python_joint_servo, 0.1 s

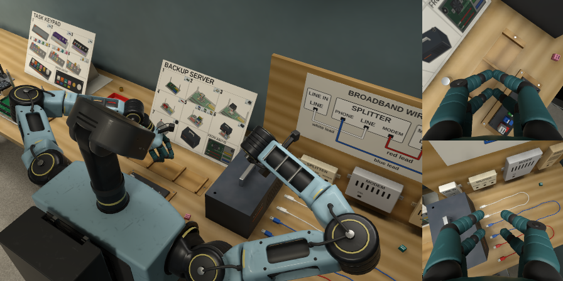R joints 132 59 -114 131 -101 86 -1, 467 -234 1069, 54 -20 -81, -35 -94 0, 26, tips 19 -21 131, 19 21 131, -19 21 131, -19 -21 131. L joints 111 68 -122 121 -88 52 -94, 453 201 901, 23 -32 -92, -81 -58 0, 0, tips 19 7 130, 19 -7 130, -19 -6 131, -19 7 130. Torso joints 663. Base. Camera -259 -449 1872, 61 40 -69, 54 -84 0
right.servo_j([2.309, 1.033, -1.987, 2.278, -1.768, 1.494, -0.016])
right.gripper.move(0.026)
right.move_thumb(0.019, -0.021, 0.131)
right.move_index(0.019, 0.021, 0.131)
right.move_middle(-0.019, 0.021, 0.131)
right.move_ring(-0.019, -0.021, 0.131)
left.servo_j([1.939, 1.185, -2.133, 2.113, -1.544, 0.910, -1.639])
left.gripper.move(0.000)
left.move_thumb(0.019, 0.007, 0.130)
left.move_index(0.019, -0.007, 0.130)
left.move_middle(-0.019, -0.006, 0.131)
left.move_ring(-0.019, 0.007, 0.130)
torso.move(0.663)
base.move(0.000, 0.000, 0.000)

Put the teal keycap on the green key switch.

right.servo_j([2.233, 1.163, -2.071, 2.168, -1.916, 1.375, -0.201])
right.gripper.move(0.027)
right.move_index(0.019, 0.022, 0.131)
right.move_middle(-0.019, 0.022, 0.132)
left.servo_j([1.939, 1.183, -2.133, 2.113, -1.544, 0.910, -1.639])
left.move_thumb(0.019, 0.005, 0.130)
left.move_index(0.019, -0.002, 0.128)
left.move_middle(-0.019, -0.004, 0.129)
left.move_ring(-0.019, 0.004, 0.129)
